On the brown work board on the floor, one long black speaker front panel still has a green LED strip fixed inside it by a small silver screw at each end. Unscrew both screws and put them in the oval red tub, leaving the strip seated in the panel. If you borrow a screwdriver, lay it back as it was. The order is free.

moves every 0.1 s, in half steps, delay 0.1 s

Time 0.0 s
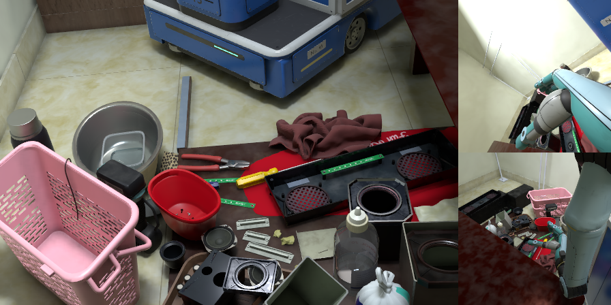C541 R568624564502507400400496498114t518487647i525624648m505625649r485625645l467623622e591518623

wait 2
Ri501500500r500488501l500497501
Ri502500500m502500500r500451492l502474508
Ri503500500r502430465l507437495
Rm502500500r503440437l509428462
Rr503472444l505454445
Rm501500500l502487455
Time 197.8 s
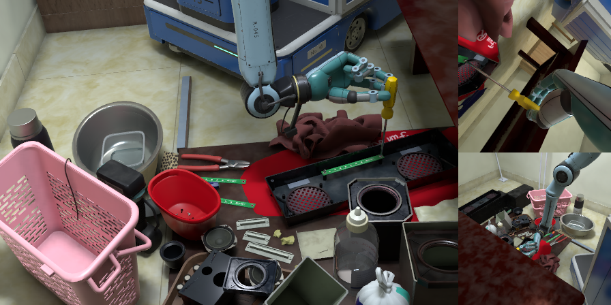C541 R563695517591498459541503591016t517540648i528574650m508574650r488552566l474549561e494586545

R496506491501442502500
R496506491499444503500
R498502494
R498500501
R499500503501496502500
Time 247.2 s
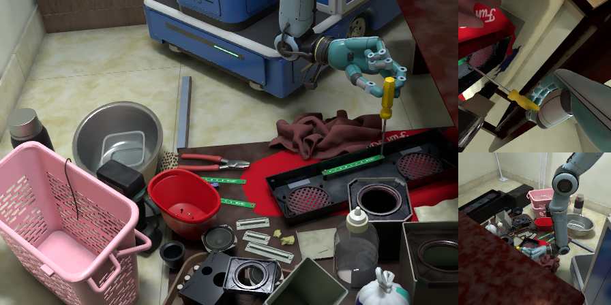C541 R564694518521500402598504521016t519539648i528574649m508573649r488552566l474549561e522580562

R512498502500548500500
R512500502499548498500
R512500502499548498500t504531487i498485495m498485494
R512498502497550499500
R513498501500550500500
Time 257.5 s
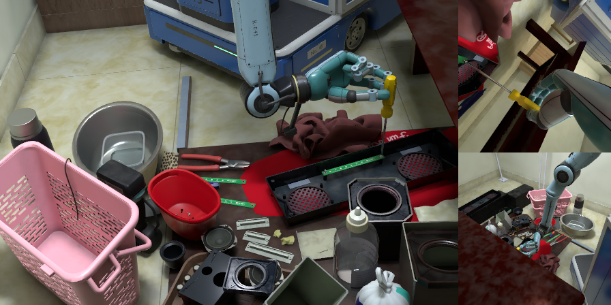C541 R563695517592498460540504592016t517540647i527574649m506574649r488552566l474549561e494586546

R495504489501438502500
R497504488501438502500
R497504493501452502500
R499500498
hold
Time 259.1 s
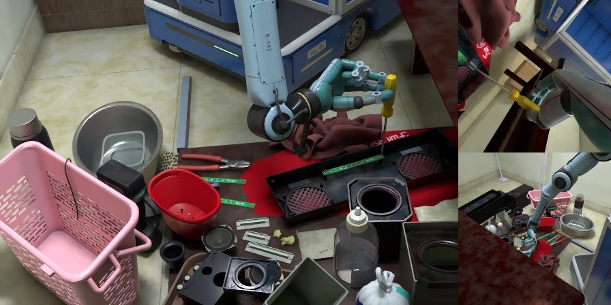C541 R563694517599498486514504599016t518539647i528574649m508573649r488552566l474549561e495594544

R500500511500546500500
R502500510500546500500
R502500510500548500500
R504500509500548500500
R504500509500546500500
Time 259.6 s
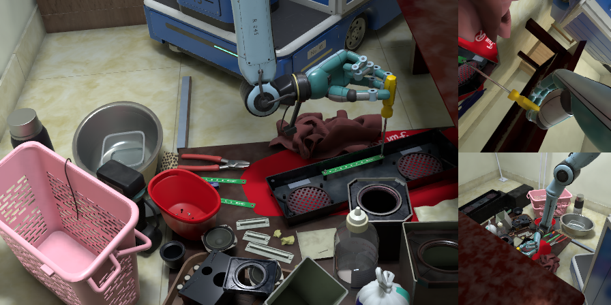C541 R563694518588498452548504588016t518539648i528573649m508573649r488552566l474549561e494585546

R506500508500546500500
R505500507500546500500
R506500508500548500500
R505500507500548500500
R508500508500548500500t504531488m498486494
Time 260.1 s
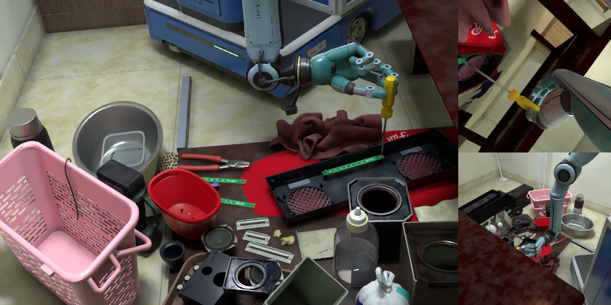C541 R563694518564499423577503564016t518539648i528573649m508573649r488552566l474549561e502581551

R509500505500548500500
R509500505500548500500
R509498505499548498500
R509498505497548499500
R509500505498548501500
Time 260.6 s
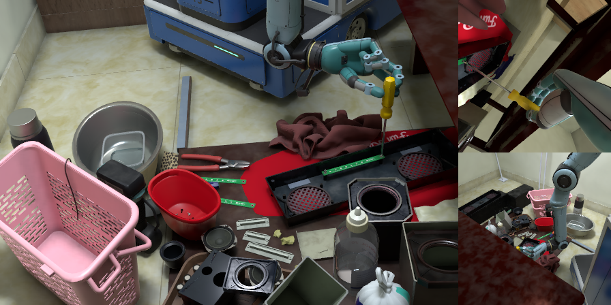C541 R564694518536500407593503536016t518539648i528573649m507573649r488552566l474549561e514580557

R510498502498548501500
R512498502500548500500
R510500504499548498500
R512500502499548498500
R512498502497548499500
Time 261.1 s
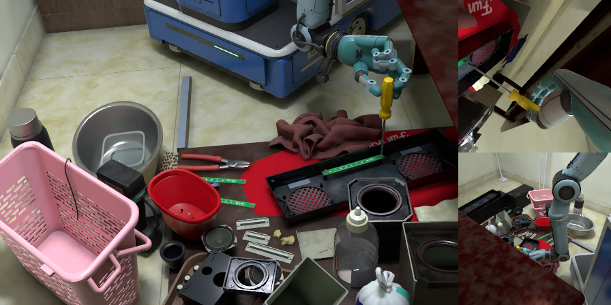C541 R564694517502500400600503502016t518539648i528573649m507573649r488552566l474549561e533580569

R513498501498548501500
R513500501500548500500
R513500499500548500500
R509498501499536498500
R507498501
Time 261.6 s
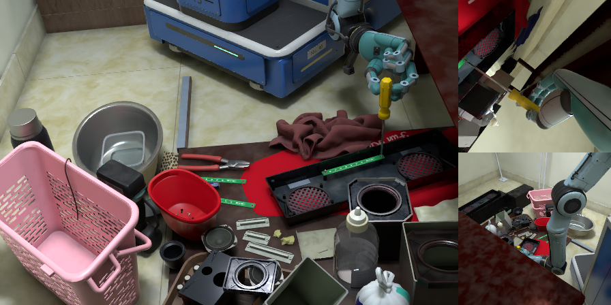C541 R564694517468499405595504468016t518539648i528573649m507573649r488552566l474549561e551581582

R504500500500508500500
hold
R502500499500502500500
hold
hold
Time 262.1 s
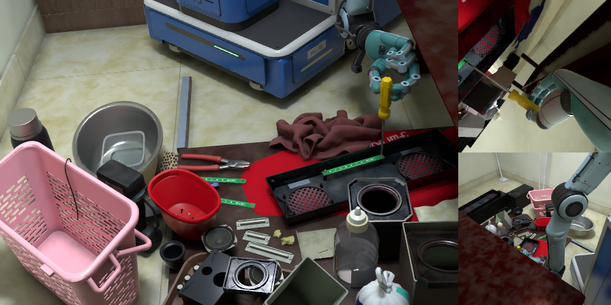C541 R565694518462499407592503462016t518539648i528573649m507573649r488552566l474549561e554581585

R500504500
R500506500500496500500
R496508502500480500500
R491506504500460500500
R486506504501446502500
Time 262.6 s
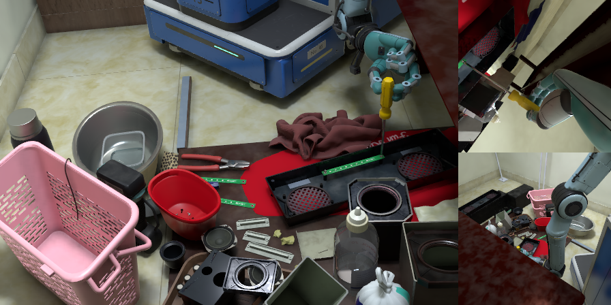C541 R565695517468499405595503468016t516539647i527573649m507573649r488552566l474549561e553581585

R484506504501440502500
R484506504500438500500
R484506504502438499500
R484506503502438499500
R483506501502438499500
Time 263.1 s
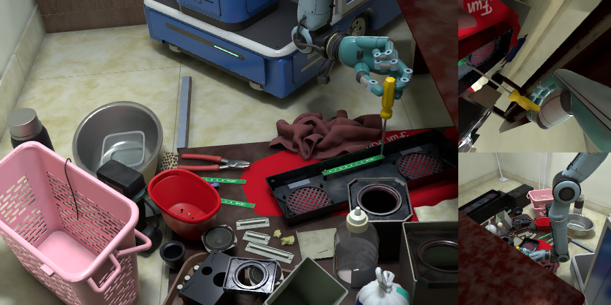C541 R565695518510499401599503510016t516539647i527573649m507573649r488552566l474549561e534582569

R483506501500436500500
R484504498500436500500
R486504497501436502500
R485504495501436502500
R486504493501436502500
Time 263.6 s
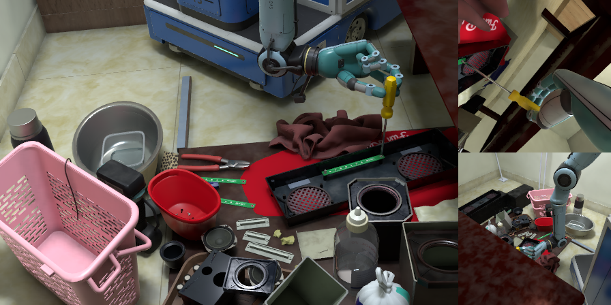C541 R564695518553498415585503553016t516539647i527573649m507574649r488552566l474549561e509582555

R486506493501436502500
R488504492501436502500
R490504491501438502500
R490504491501438502500
R492506490501438502500
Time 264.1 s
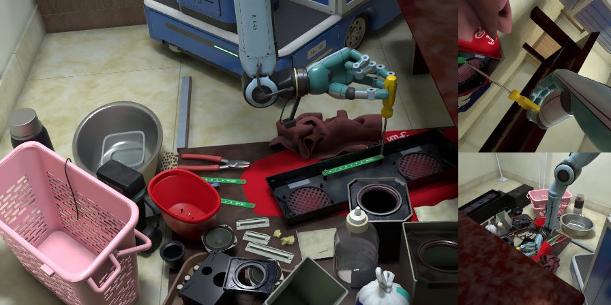C541 R563695518585498447553503585016t516539647i527574649m507574649r488552566l474549561e495584548

R493506488501438502500
R495504487501438502500
R497504488499438503500
R498504490499440503500
R498502494499460503500
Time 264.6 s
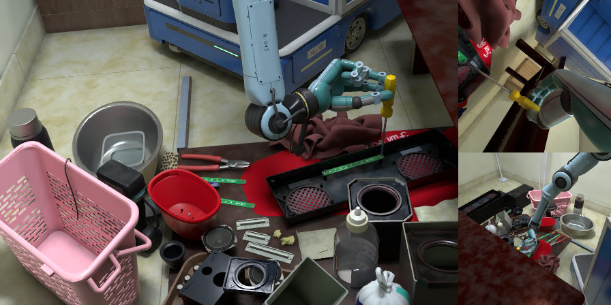C541 R563695517600498490510504599016t517539647i527574649m507573649r488552566l474549561e494594544

R497500499
R499500503t507530488
R501502502500500500500
R501502502
hold
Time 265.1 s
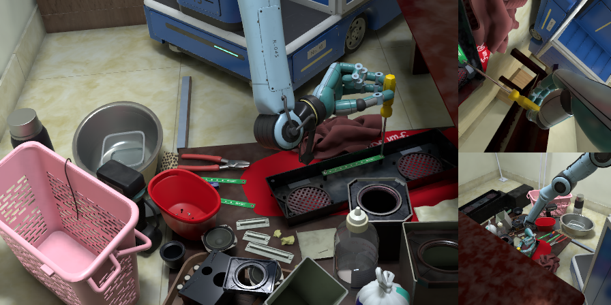C541 R562694517600499503497504600016t517539647i528574649m507573649r488552566l474549561e496600545

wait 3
R499500503
R500500504500512500500
R501500508500528500500
R502500510500540500500
R500500511501544502500
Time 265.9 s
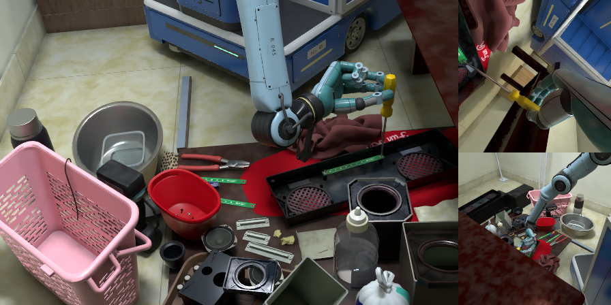C541 R563694517600498496505504600016t518539647i528574649m507573649r488552566l474549561e496597544

R499500509501546502500
R499500509500546500500
R502500510500546500500
R503500512500546500500
R505500511502546499500
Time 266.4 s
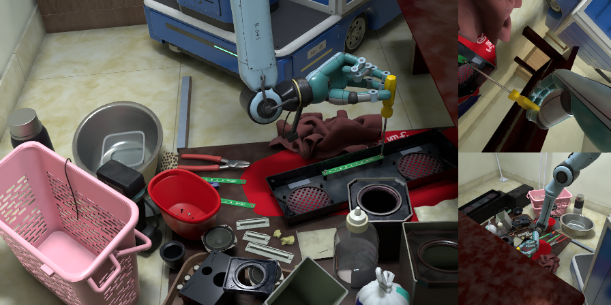C541 R563694517592499462538504592016t518539647i528574649m507573649r488552566l474549561e494586545

R504500509502546499500
R506500508500546500500
R505500507500548500500
R506500508500548500500
R506500508500548500500
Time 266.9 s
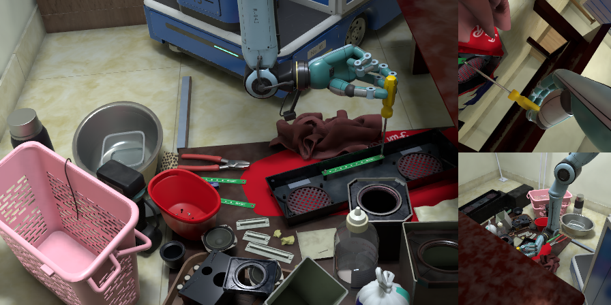C541 R563694518574499433567504574016t518539647i528574649m507573649r488552566l474549561e498582549

R508500508500548500500
R509500507499548498500
R509500505499548498500
R509500505499548498500
R509498505500548500500
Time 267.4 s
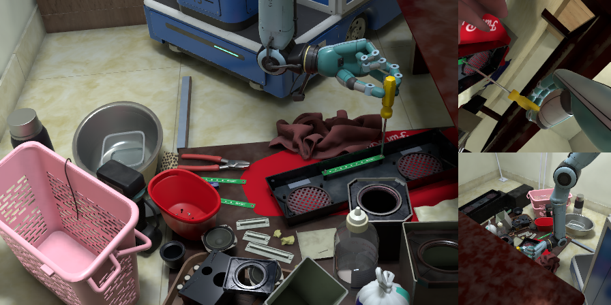C541 R564694518546499411589503546016t518539648i528573649m507573649r488552566l474549561e510581556

R509500505500548500500t504530488
R510500504498548501500
R510500504497548499500
R510498504499548498500
R512498502499548498500
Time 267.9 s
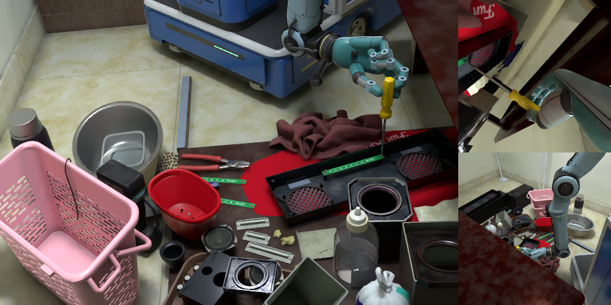C541 R564694518512499401599504512016t518539648i528573649m507573649r488552566l474549561e529581567

R512500502500548500500
R513500499500550500500
R513498499500550500500
R513500499500548500500
R510500502500536500500
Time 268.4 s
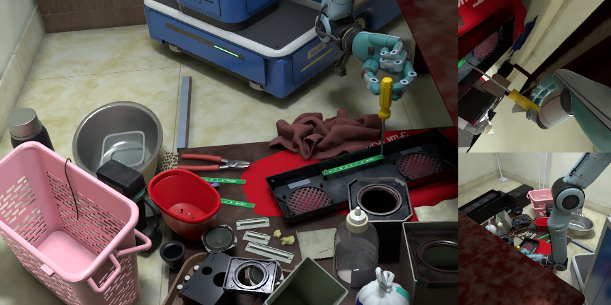C541 R564694517477499403597504477016t518539648i528574649m507573649r488552566l474549561e548580580

hold
hold
hold
hold
hold
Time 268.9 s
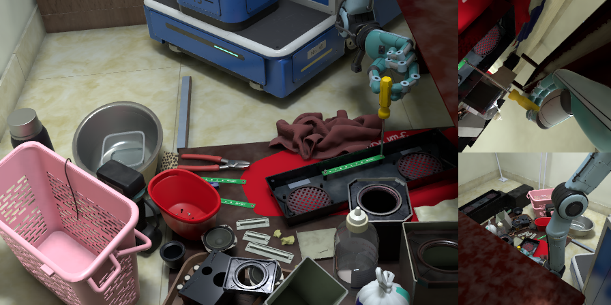C541 R564694518462499407592504462016t518539648i528574649m507573649r488552566l474549561e554581586

R502504499
R500506500500496500500
R496506500500480500500
R490504502500460500500
R486506504500446500500
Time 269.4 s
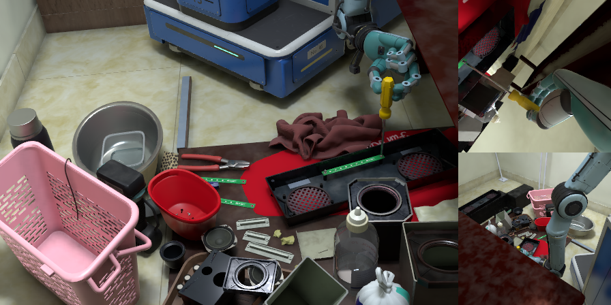C541 R565694517468499405595504468016t517539647i527573649m507573649r488552566l474549561e553581585

R486506504500440500500
R484506504500440500500
R484504504502438499500
R484504503502438499500
R485504500500436500500
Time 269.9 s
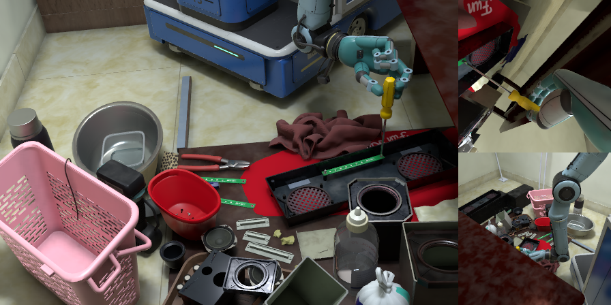C541 R565694518510499401599503510016t516539647i527574649m507574649r488552566l474549561e534581569

R485504500500436500500
R484504498500436500500
R486504497500436500500
R485504495501436502500
R486504493501436502500
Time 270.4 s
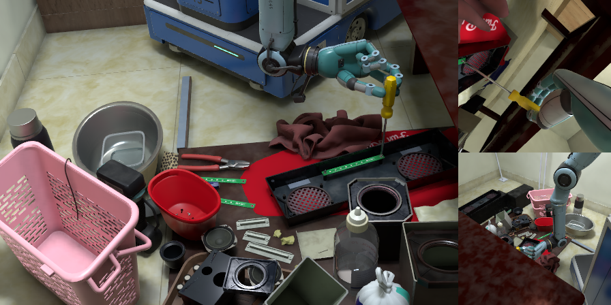C541 R564694518553498415585503553016t516539647i527574649m507574649r488552566l474549561e509582555

R486504493501438502500
R488504492501438502500
R490504491501438502500
R491504489501436502500
R493504488501436502500
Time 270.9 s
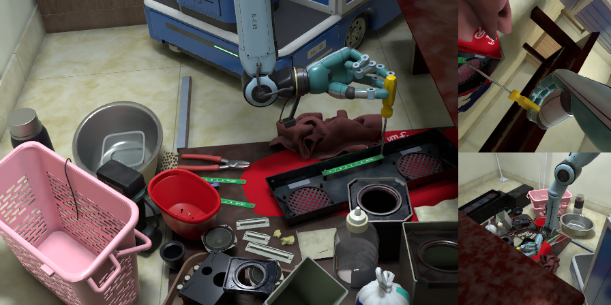C541 R563694518587498451549504587016t517539647i527574649m507574649r488552566l474549561e494585547

R493504488501438502500
R495504489501438502500
R495504489501438502500
R498504490501442502500
R498502494499460503500
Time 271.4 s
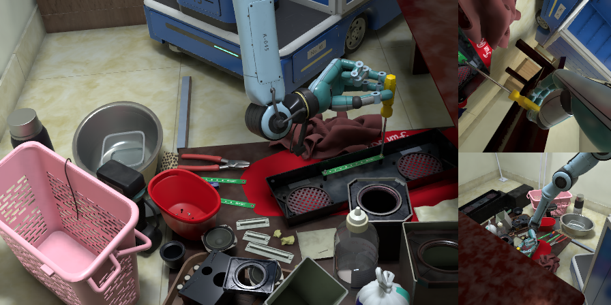C541 R563694517600498491509503600016t517539647i527574649m507574649r488552566l474549561e494594544

R499500498499482503500
hold
R501500502500500500500
hold
hold
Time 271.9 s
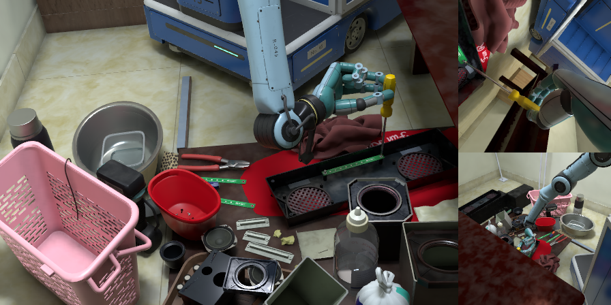C541 R562694517600499502498504600016t517539647i528574649m507573649r488552566l474549561e496599545

hold
hold
R499500503500510500500
R500500506500526500500
R499500509500538500500t506530488i498482493
R500500511500544500500
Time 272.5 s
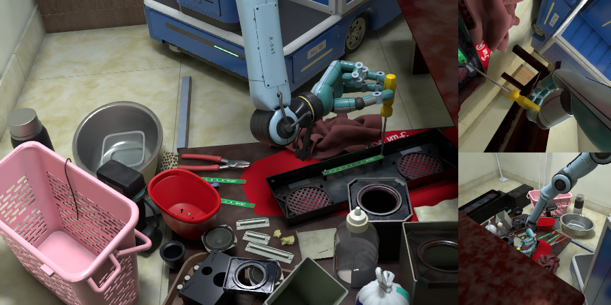C541 R563694517600499493507504600016t517539647i528574649m507573649r488552566l474549561e496597544

R499500509500546500500
R502500510500546500500
R502500510500546500500
R504500509501546502500
R504500509501548502500
